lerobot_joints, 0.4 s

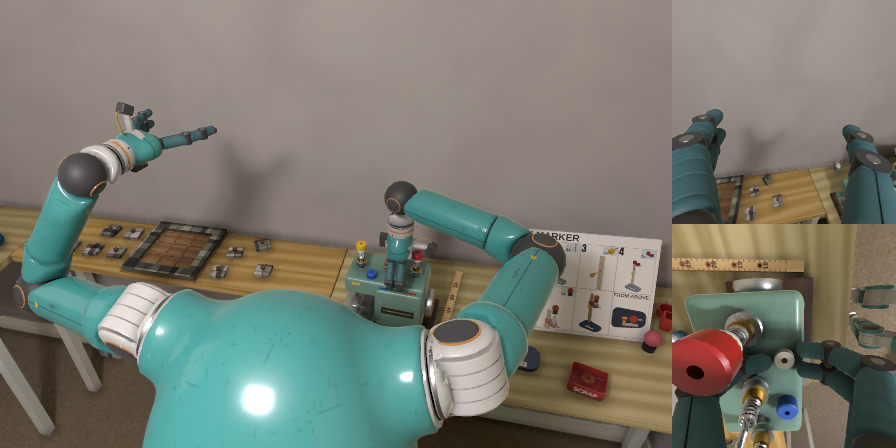R joints 93 46 -65 96 83 -93 -109, 504 -94 160, 0 -1 -100, -100 6 0, 24, tips 0 -21 129, 12 20 131, -12 20 131. L joints 37 71 52 142 -110 84 -55, 416 342 567, 98 -17 -7, -17 -99 -2, 126, tips 0 75 145, 12 -74 147, -12 -74 147. Torso joints 431. Base. Camera -401 -199 985, 78 22 -59, 24 -97 -4
{"right_j1.pos": 92.5, "right_j2.pos": 46.4, "right_j3.pos": -64.7, "right_j4.pos": 95.6, "right_j5.pos": 82.8, "right_j6.pos": -93.4, "right_j7.pos": -108.8, "right_grip.pos": 19, "right_thumb_x.pos": 0.0, "right_thumb_y.pos": -21.0, "right_thumb_z.pos": 129.3, "right_index_x.pos": 11.5, "right_index_y.pos": 20.2, "right_index_z.pos": 130.5, "right_middle_x.pos": -11.5, "right_middle_y.pos": 20.1, "right_middle_z.pos": 130.7, "left_j1.pos": 37.3, "left_j2.pos": 71.0, "left_j3.pos": 51.6, "left_j4.pos": 142.1, "left_j5.pos": -110.4, "left_j6.pos": 83.9, "left_j7.pos": -54.8, "left_grip.pos": 100, "left_thumb_x.pos": 0.0, "left_thumb_y.pos": 75.2, "left_thumb_z.pos": 145.4, "left_index_x.pos": 11.5, "left_index_y.pos": -74.1, "left_index_z.pos": 146.5, "left_middle_x.pos": -11.5, "left_middle_y.pos": -74.1, "left_middle_z.pos": 146.5, "t1.pos": 430.6, "forward.pos": 0.0, "left.pos": 0.0, "turn_left.pos": 0.0}

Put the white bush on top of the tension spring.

{"right_j1.pos": 92.5, "right_j2.pos": 46.4, "right_j3.pos": -64.6, "right_j4.pos": 95.7, "right_j5.pos": 82.8, "right_j6.pos": -93.4, "right_j7.pos": -108.8, "right_grip.pos": 10, "right_thumb_x.pos": 0.0, "right_thumb_y.pos": -15.0, "right_thumb_z.pos": 129.3, "right_index_x.pos": 11.5, "right_index_y.pos": 15.2, "right_index_z.pos": 130.5, "right_middle_x.pos": -11.5, "right_middle_y.pos": 15.2, "right_middle_z.pos": 130.7, "left_j1.pos": 37.3, "left_j2.pos": 70.9, "left_j3.pos": 51.6, "left_j4.pos": 142.1, "left_j5.pos": -110.4, "left_j6.pos": 83.9, "left_j7.pos": -54.8, "left_grip.pos": 100, "left_thumb_x.pos": 0.0, "left_thumb_y.pos": 75.2, "left_thumb_z.pos": 145.4, "left_index_x.pos": 11.5, "left_index_y.pos": -74.1, "left_index_z.pos": 146.5, "left_middle_x.pos": -11.5, "left_middle_y.pos": -74.1, "left_middle_z.pos": 146.5, "t1.pos": 430.7, "forward.pos": 0.0, "left.pos": -0.1, "turn_left.pos": 0.0}
